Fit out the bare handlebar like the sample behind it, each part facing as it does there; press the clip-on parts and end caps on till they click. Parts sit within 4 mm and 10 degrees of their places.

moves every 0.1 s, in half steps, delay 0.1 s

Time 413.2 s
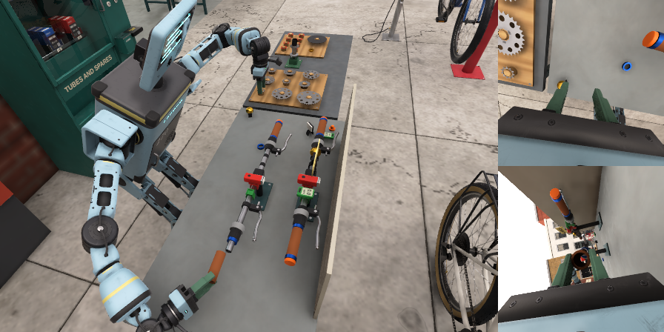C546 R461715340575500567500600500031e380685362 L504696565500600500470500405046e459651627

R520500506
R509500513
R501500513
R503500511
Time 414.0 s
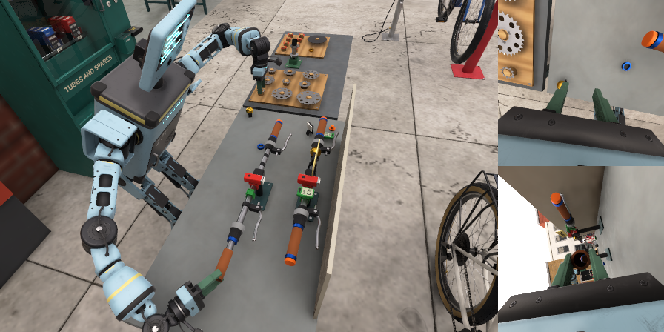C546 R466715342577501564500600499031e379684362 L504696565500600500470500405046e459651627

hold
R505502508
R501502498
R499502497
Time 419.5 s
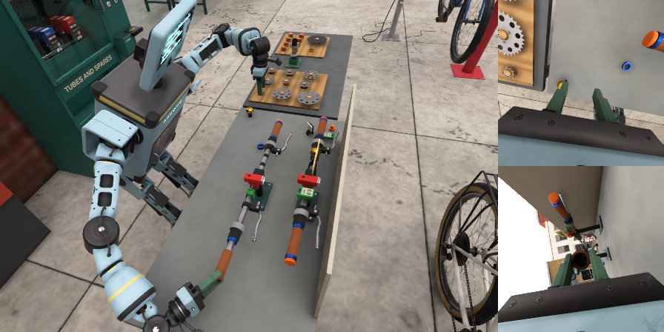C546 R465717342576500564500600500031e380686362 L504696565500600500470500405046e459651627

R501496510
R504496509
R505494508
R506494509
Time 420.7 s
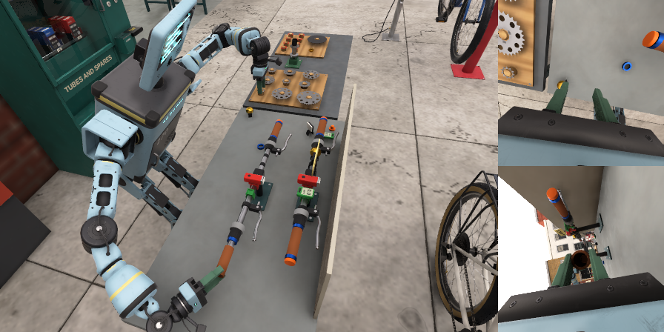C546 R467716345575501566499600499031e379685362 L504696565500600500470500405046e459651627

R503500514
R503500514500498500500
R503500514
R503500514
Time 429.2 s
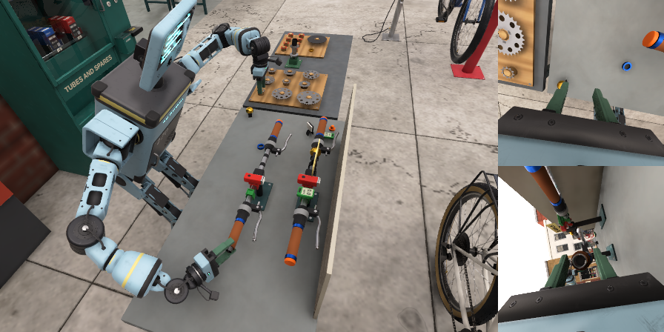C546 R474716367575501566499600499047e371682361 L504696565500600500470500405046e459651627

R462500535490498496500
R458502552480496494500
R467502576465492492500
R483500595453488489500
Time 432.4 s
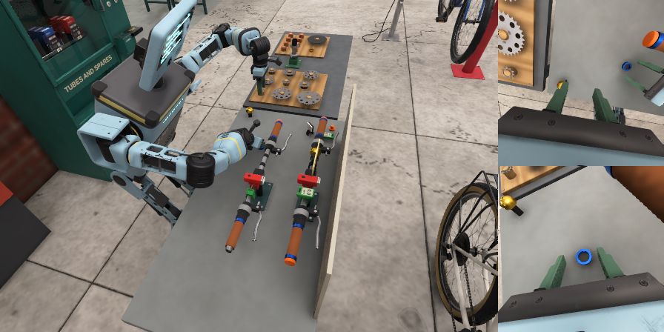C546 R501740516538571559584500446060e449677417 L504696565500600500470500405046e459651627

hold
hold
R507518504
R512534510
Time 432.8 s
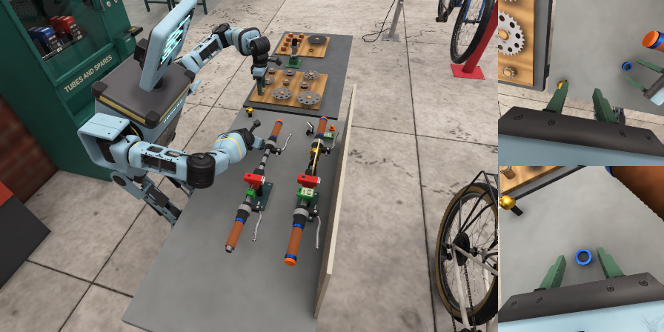C546 R501740516538571560584500446060e449678417 L504696565500600500470500405046e459651627

R511534512
R507522507
R502510504
hold
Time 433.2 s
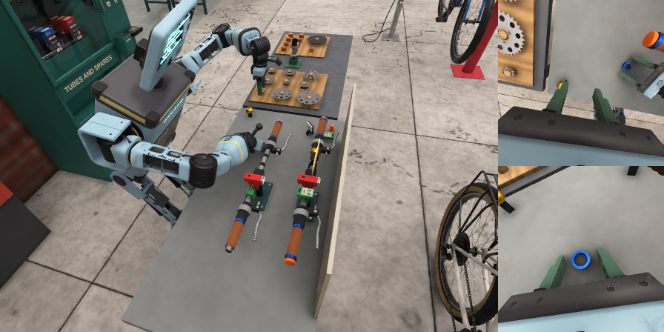C546 R503747518538571559584500446060e449682420 L504696565500600500470500405046e459651627

hold
R500500500500500500460
R500500500500500500460
R500500500500500500460
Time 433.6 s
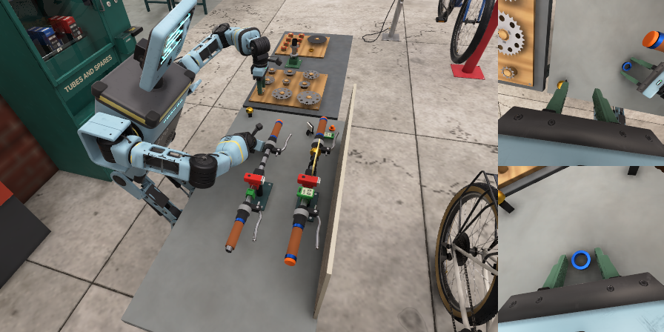C546 R503747519538571559584500446044e449682421 L504696565500600500470500405046e459651627

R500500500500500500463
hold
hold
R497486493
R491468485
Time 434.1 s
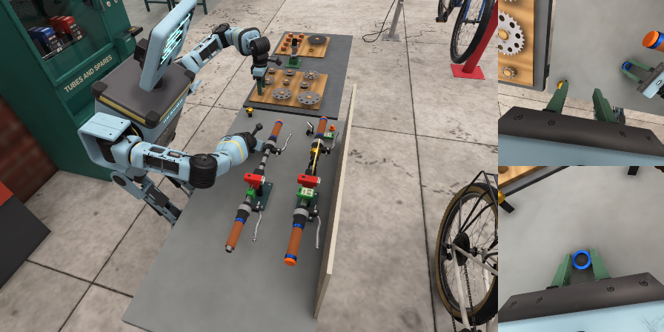C546 R503747519538571559584500446033e449682421 L504696565500600500470500405046e459651627

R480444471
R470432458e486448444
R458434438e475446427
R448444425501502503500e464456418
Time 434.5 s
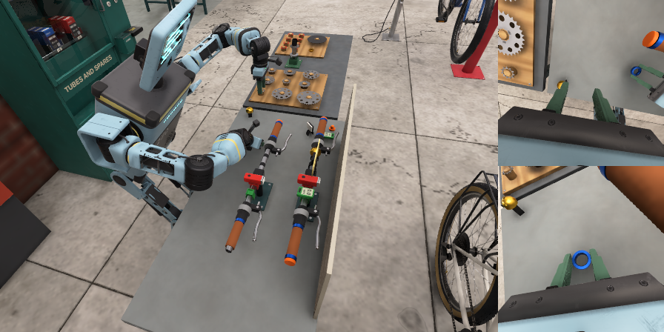C546 R499736513539571559584500446034e448676412 L504696565500600500470500405046e459651627

R444456416505510510500e450474407
R445466411512522519500e441486409
R445474407515530528500e431494407
R446482405518536535500e423498412
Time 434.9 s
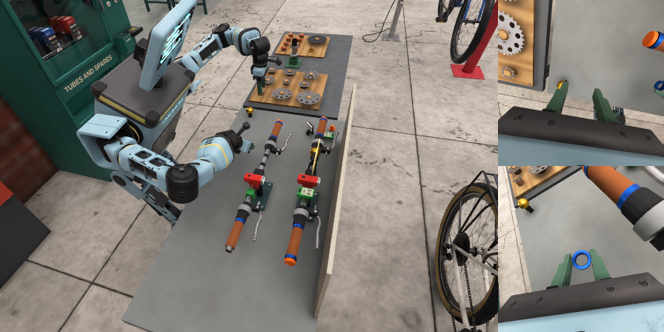C546 R488726495539571559579508439033e437669393 L504696565500600500470500405046e459651627

R448488402519540538500e416496416
R452492399519540538500e408498424
R455494399519540538500e405498433
R458498398519542538500e399498439
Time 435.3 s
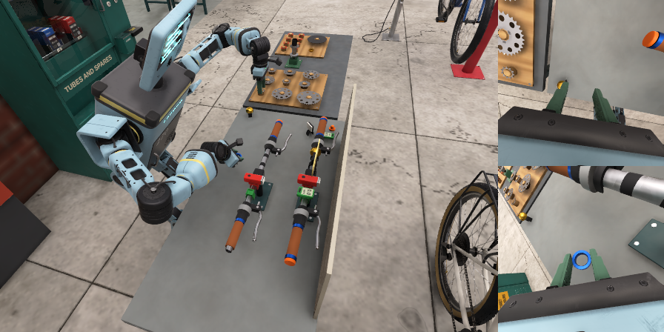C546 R476722474537572559554535423033e419669376 L504696565500600500470500405046e459651627

R459502396516542538500e395502446
R463502394517542537500e394498457
R464504395517542537500
R469506395515542536500
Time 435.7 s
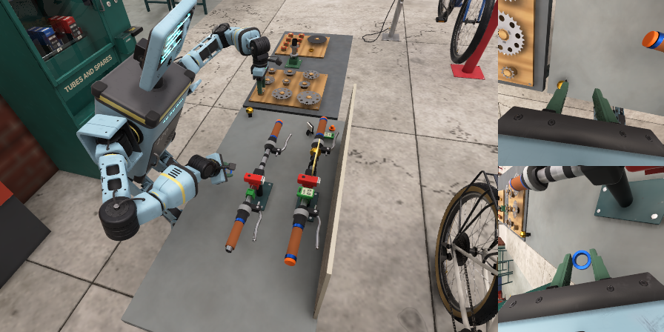C546 R467722452535574557516556418033e397668364 L504696565500600500470500405046e459651627

R471508395516540534500
R473508393518542532500
R473508393519542533500
R477508394520542532500
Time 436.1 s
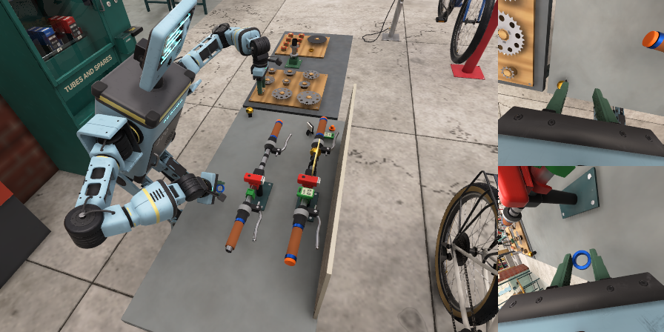C546 R460723429534575556476565428033e375669360 L504696565500600500470500405046e459651627

R480508393521542530500
R483508392523542531500
R487508393525544532500
R490508392525544532500
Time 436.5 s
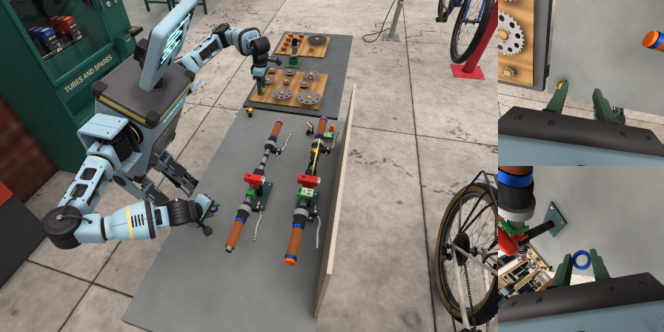C546 R455725406535573558441566453033e361670360 L504696565500600500470500405046e459651627

R494506393526544533500
R500504391528546534500
R509502395530548538500
R522498398529548540500e539494494
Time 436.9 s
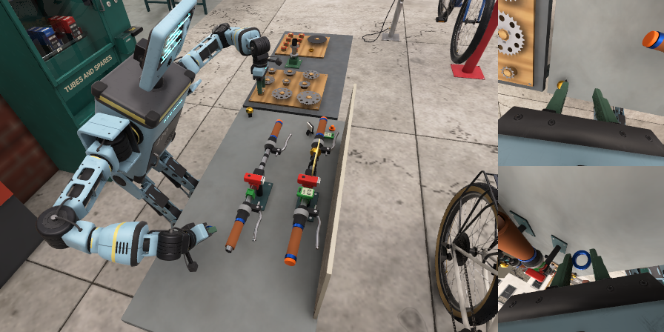C546 R453726382538570561416554490033e358670361 L504696565500600500470500405046e459651627

R536492405524542536500
R547486414518534528500
R551486433510518518500
R549486453503506507500
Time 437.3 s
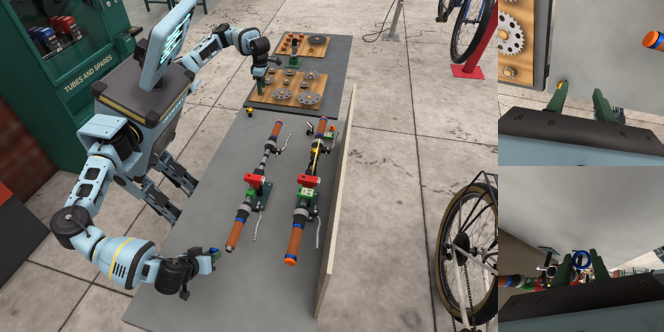C546 R459724361539568562408529527033e370670360 L504696565500600500470500405046e459651627

R533490474
R516496486
R506498494
hold
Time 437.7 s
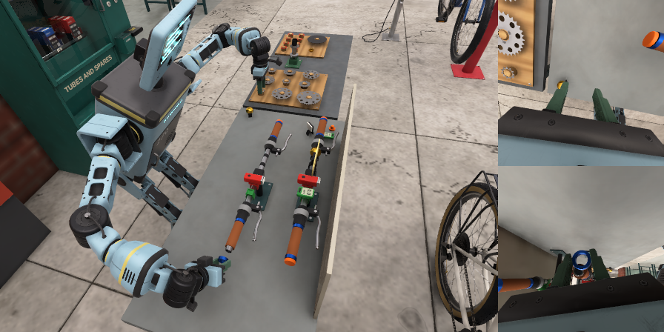C546 R466722354539568562408526529033e381670360 L504696565500600500470500405046e459651627

hold
hold
R504492505
R509482508500502500500
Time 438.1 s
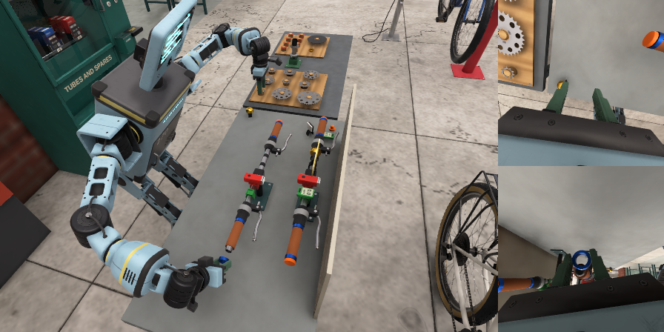C546 R467722354539568562408526529033e381670360 L504696565500600500470500405046e459651627

R512478510
R514480511497502501500
R510488514
R506496513500500500500
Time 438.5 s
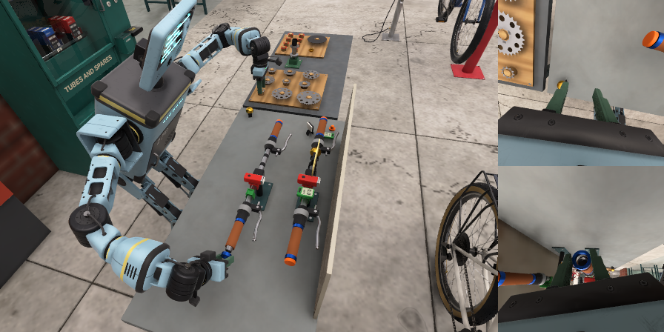C546 R470717356540569561408526530033e381669360 L504696565500600500470500405046e459651627

R503500511
R503500511
R503500511
R504500509
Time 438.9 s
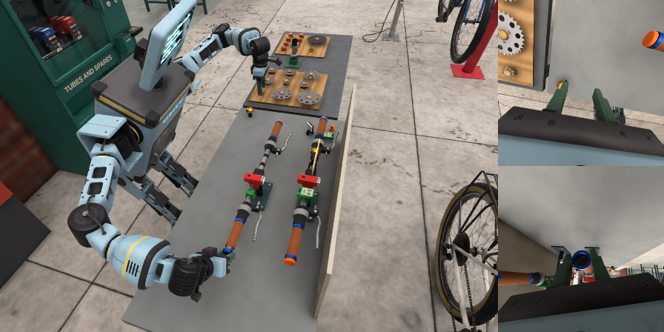C546 R470717359540569561408526531033e380668360 L504696565500600500470500405046e459651627

hold
hold
hold
R503498507
R504498512
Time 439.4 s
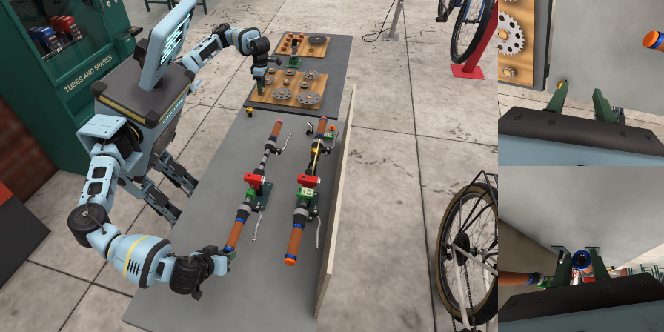C546 R471718360540569561408526530033e380668360 L504696565500600500470500405046e459651627

R504498509
hold
hold
R502498501501500498516
hold
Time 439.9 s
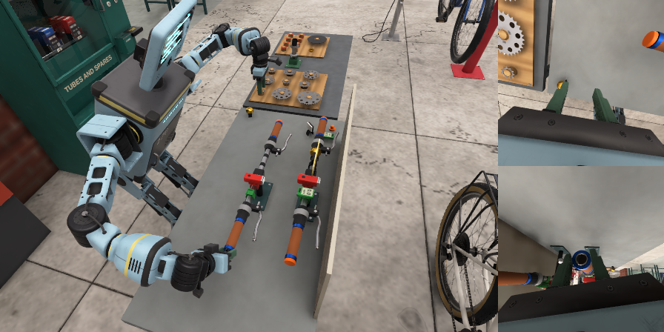C546 R471718361540569561408526530033e380668360 L504696565500600500470500405046e459651627

R500500500500500500500
hold
hold
hold
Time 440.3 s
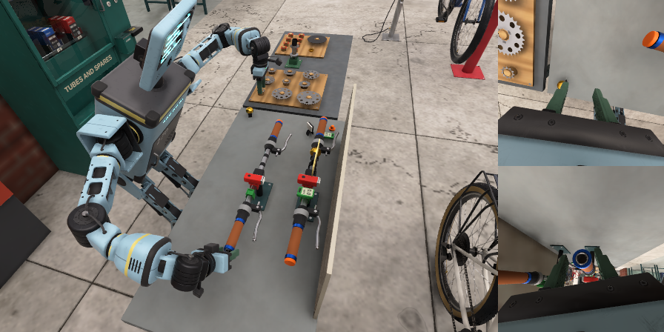C546 R471717362540569561408526530049e380668360 L504696565500600500470500405046e459651627

R495486497 L488518516500496504500
R488470493 L476538535499488513520
R476448492 L464558553498472529500
R464436494498498503500 L456572562498460544500
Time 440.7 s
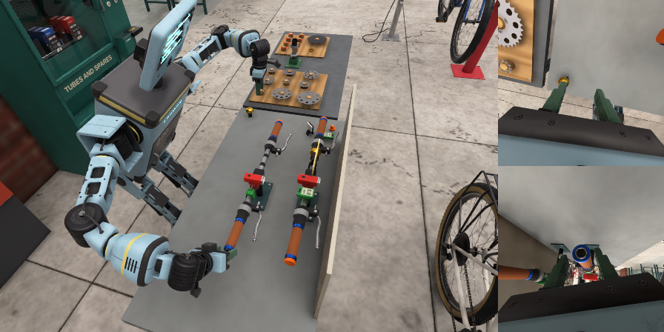C546 R470713361540569561408526530049e379668360 L501702570493600499477497403060e457654630

R454442506496496507500 L455580564500456549500
R447456524495496508500 L459582557504460547500
R440464540497500501500 L465578542506470539500
R431468549503504492500 L471570527506478528500
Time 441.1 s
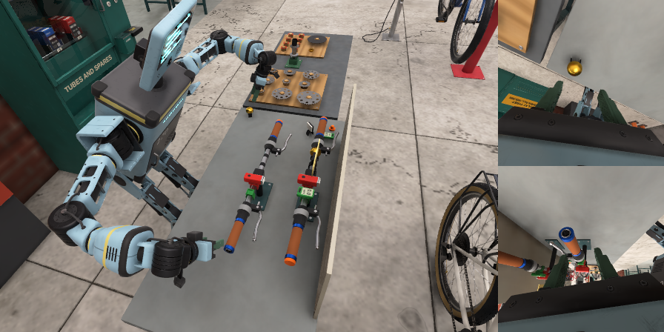C546 R459701364536572560407523528049e370665360 L492719583460592493509496400066e453662634

R433470543504504493500 L480554513504486517500
R444468533503502495500 L488538504502494508500
R459476524 L496520500
R472484515
